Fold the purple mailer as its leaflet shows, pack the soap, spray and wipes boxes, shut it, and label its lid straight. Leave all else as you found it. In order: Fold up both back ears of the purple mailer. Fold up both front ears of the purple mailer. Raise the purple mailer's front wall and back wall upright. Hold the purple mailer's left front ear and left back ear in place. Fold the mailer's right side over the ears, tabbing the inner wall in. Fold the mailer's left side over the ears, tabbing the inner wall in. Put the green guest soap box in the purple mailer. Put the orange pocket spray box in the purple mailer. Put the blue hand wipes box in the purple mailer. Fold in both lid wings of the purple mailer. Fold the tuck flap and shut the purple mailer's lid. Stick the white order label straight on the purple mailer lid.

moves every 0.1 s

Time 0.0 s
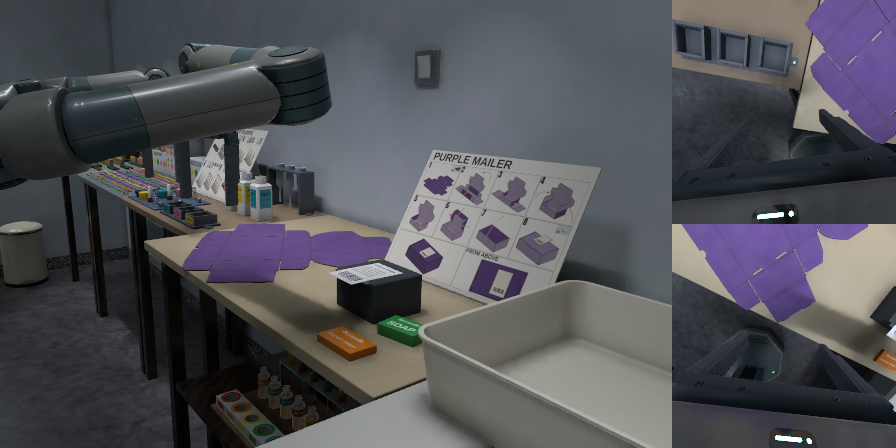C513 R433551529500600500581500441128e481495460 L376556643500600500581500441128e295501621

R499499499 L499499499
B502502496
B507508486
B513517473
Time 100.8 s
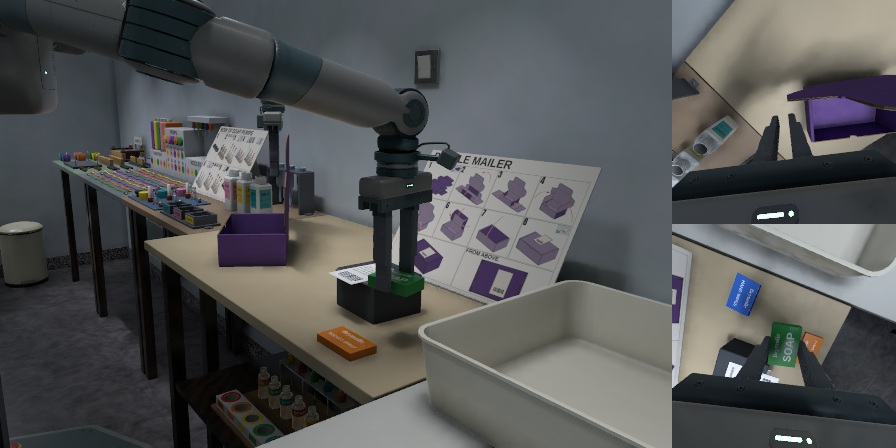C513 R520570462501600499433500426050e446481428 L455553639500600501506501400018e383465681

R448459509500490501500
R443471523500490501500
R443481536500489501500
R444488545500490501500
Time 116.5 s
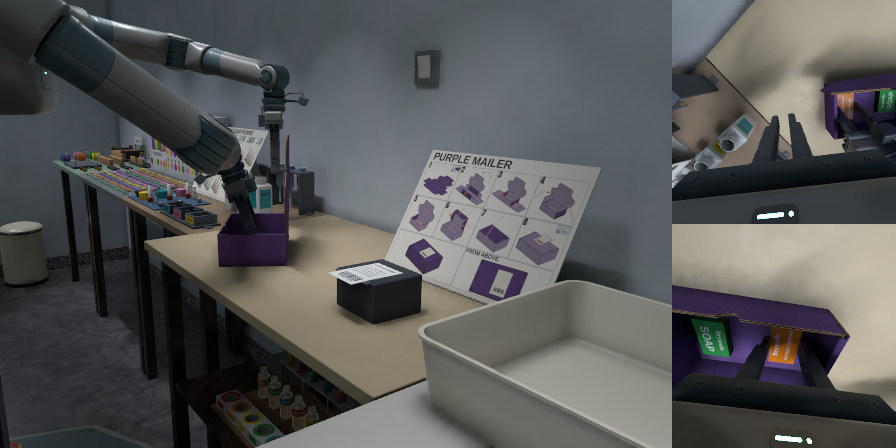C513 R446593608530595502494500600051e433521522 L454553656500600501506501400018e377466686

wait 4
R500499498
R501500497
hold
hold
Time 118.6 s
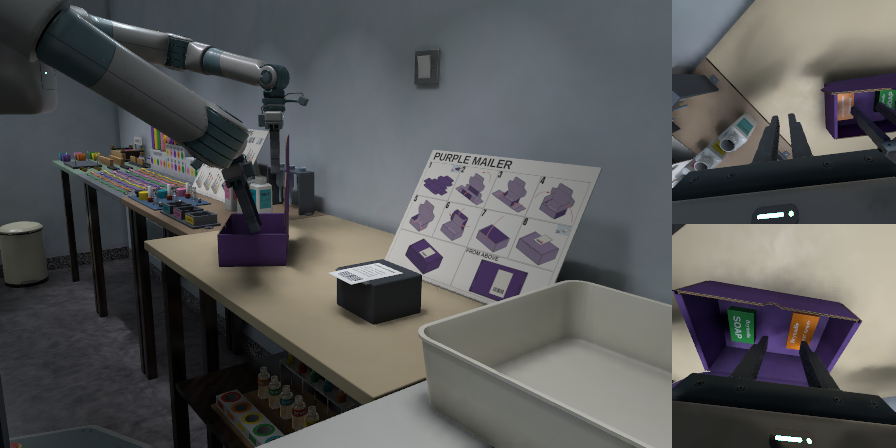C513 R447582599531595503493499600059e440517513 L454553656500600500506500400018e377466686

R509467434501495498500e532475437
R511471432500495498500
R514474430500495498500
R517477430500495498500
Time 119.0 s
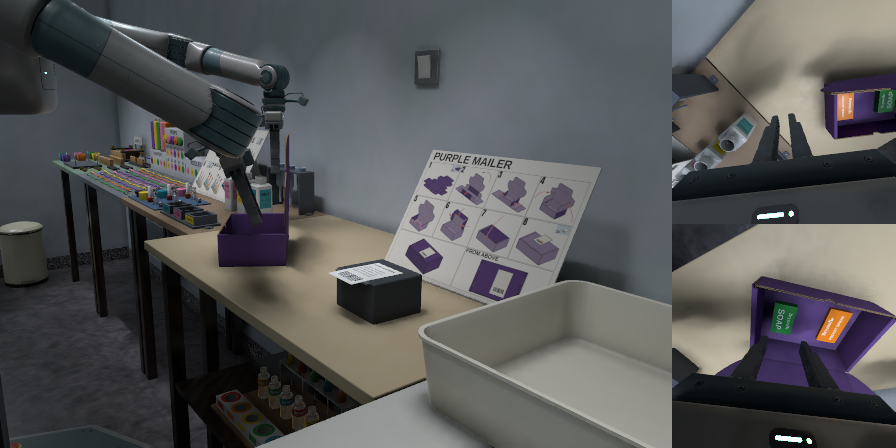C513 R452571576534594506487498599059e449510492 L454553656500600500506500400018e377466686

R520480429501495498500
R522482430501495498500
R524484430501495498500e502475422
R527486431500495497500
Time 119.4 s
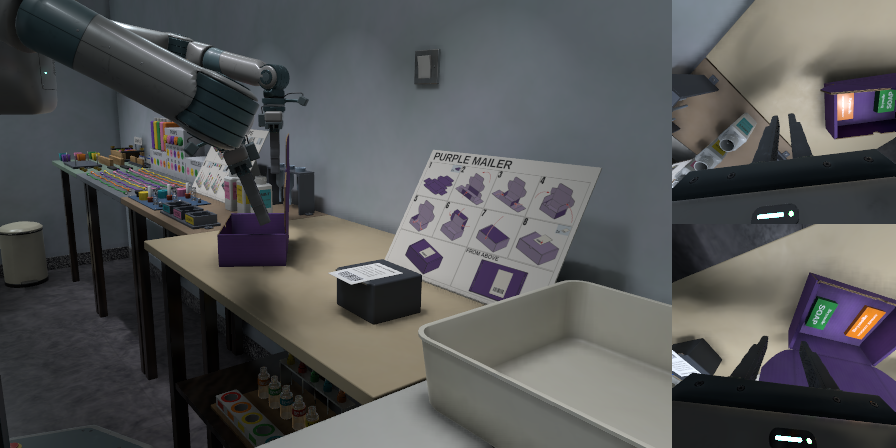C513 R459566554535593510481497598059e452504467 L454553656500600500506501400018e376466686

R529487432500495497500
R531490434501495497500
R534491435501495497500
R537493436501495497500 L499499499
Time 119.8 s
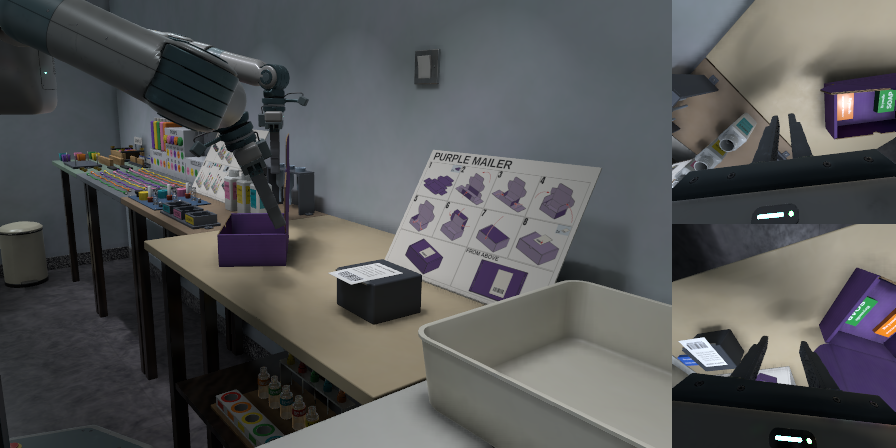C513 R469563533538592513475497597059e448496443 L454553656500600501506501400018e377466686

R539494437501495497500
R542496438501495497500
R544497440501495497500
R547499442501495497500
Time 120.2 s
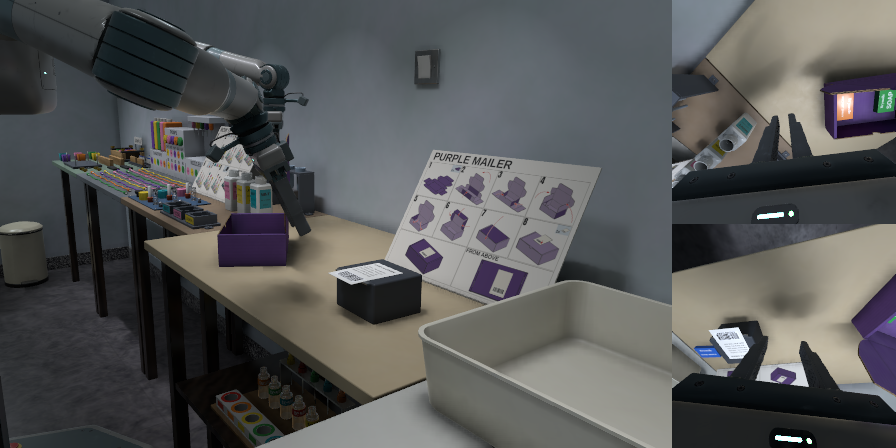C513 R483562514539591516470497595059e440488423 L454553656500600501506501400018e377466686

R549500444501495497500
R551501446500495496500
R553502448500495496500e486484478
R555504451501495496500e491488486
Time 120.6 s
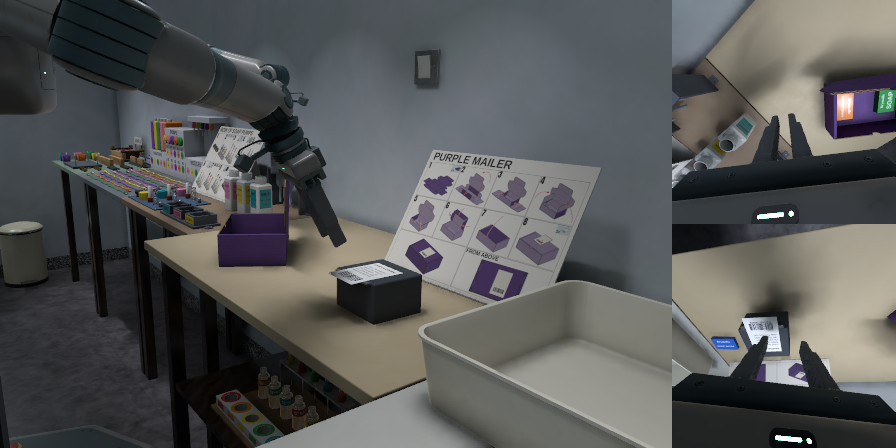C513 R499563497541589519464497593059e433483412 L454553655500600501506501400018e377466686

R557505453501495496500e496489492
R559507456501495496500
R561508459501495496500
R562510462501495496500
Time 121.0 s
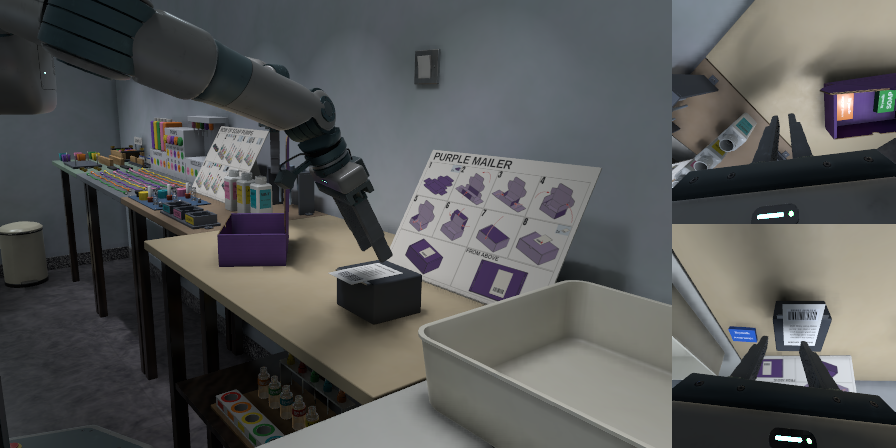C513 R518566484543587522459497591059e432480410 L454553655500600501506501400018e377466686

R563512465500495495500
R564515468500496495500
R564520472500496495500
R561526477500496496500
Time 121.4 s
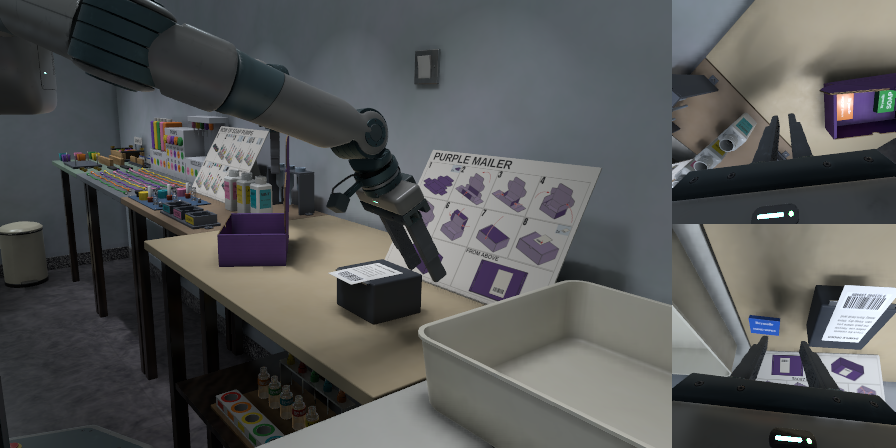C513 R539571473545585525454498589059e437483416 L454553655500600501506501400018e377466686

R556533482500497497500
R543535488500498497500
R528532493
R513524497
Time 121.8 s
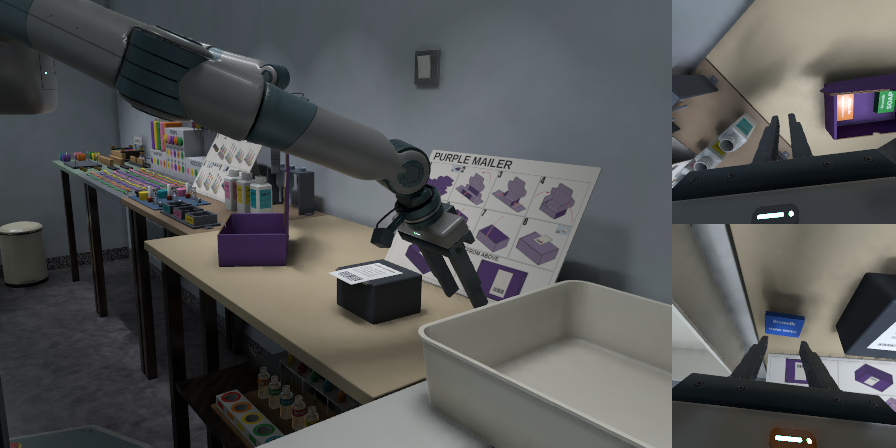C513 R552580469547584527452499588059e443492430 L454553655500600501506501400018e377466686

hold
hold
hold
hold
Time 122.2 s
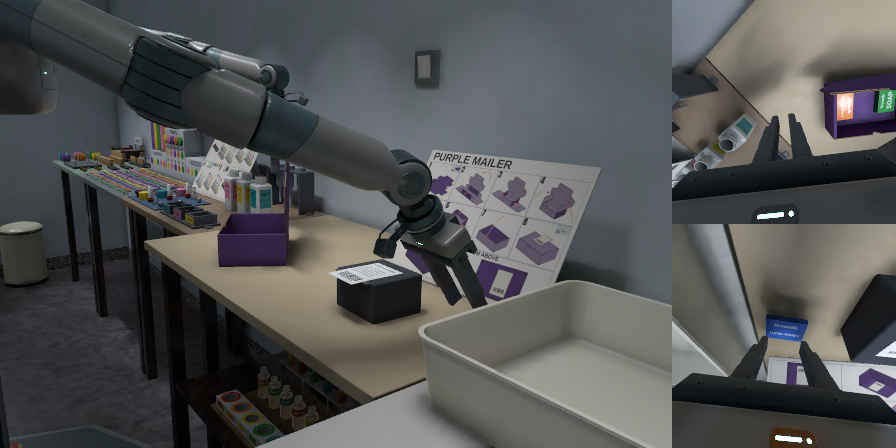C513 R553584469547584526452500588059e444494433 L454553655500600501506501400018e376466686

hold
hold
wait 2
R497497502
hold
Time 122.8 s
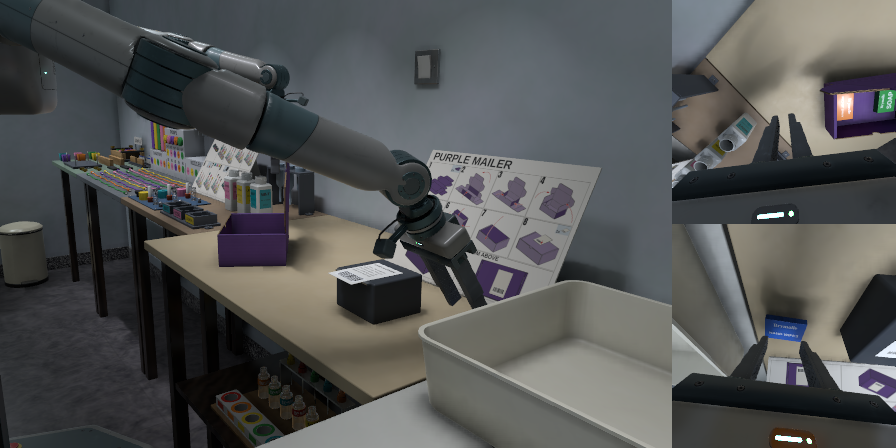C513 R553584469547584526452500588059e444494433 L454553655500600501506501400018e376466686

hold
hold
R498501501500500500532
R498504501
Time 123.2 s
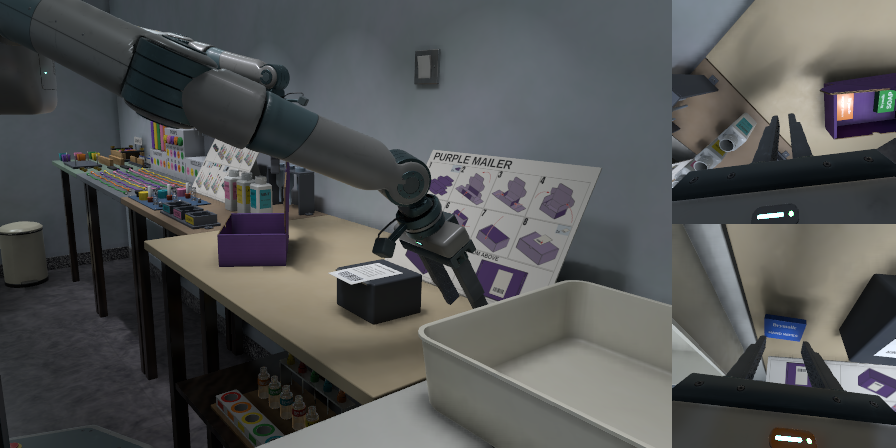C513 R553584469547584526452500588082e444494433 L454553655500600501506501400018e377466686

R497510501
R497514501
R497517501
R498516501
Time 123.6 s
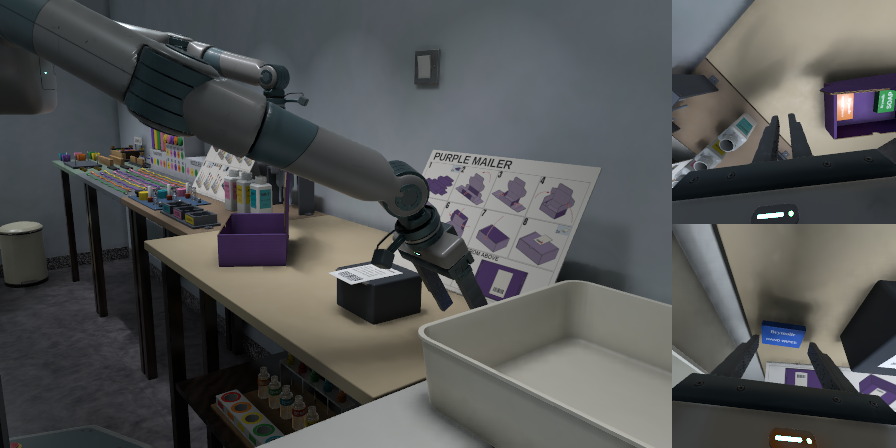C513 R553589470547584527452499588091e444497435 L454553655500600501506501400018e377466686

R498514501
R498511500
R498506500
hold
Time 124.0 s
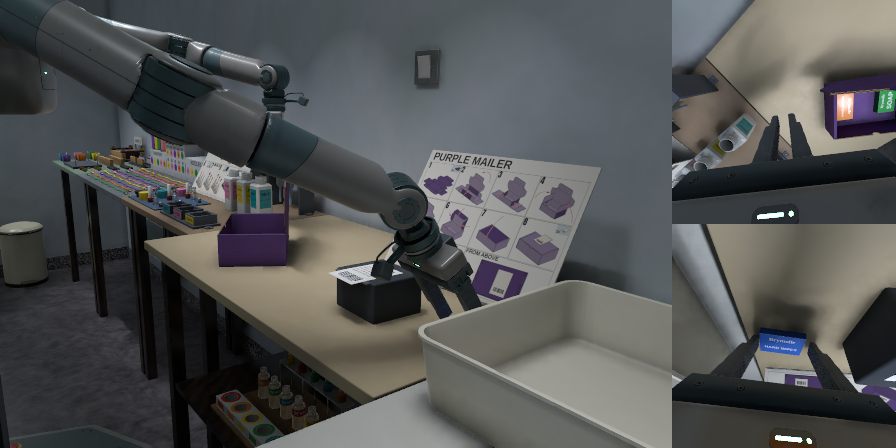C513 R553593470547584527452499588091e444500438 L454553655500600501506501400018e377466686

hold
hold
R498498501500500500496
hold
R498498501500500500496
